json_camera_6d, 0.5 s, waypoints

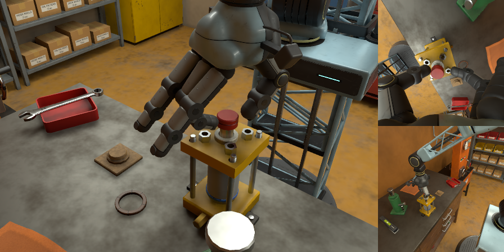R 60 -8 520, -2 82 57, -89 25 -39, 43, tips 0 -35 159, 30 125 157, 0 31 161, -30 125 157. Base. Camera 1398, 0 -81 -58
{"arm": {"position": [0.060, -0.008, 0.520], "rotation": [0.459, 0.513, -0.726, -0.888, 0.247, -0.387], "gripper": 0.043, "thumb": [0.000, -0.035, 0.159], "index": [0.030, 0.125, 0.157], "middle": [0.000, 0.031, 0.161], "ring": [-0.030, 0.125, 0.157]}, "base": [0.000, 0.000, 0.000]}

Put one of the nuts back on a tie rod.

{"arm": {"position": [0.062, 0.014, 0.517], "rotation": [0.128, 0.575, -0.808, -0.990, 0.025, -0.139], "gripper": 0.027, "thumb": [0.000, -0.027, 0.158], "index": [0.030, 0.124, 0.157], "middle": [0.000, 0.024, 0.160], "ring": [-0.030, 0.124, 0.158]}, "base": [0.000, 0.000, 0.000]}
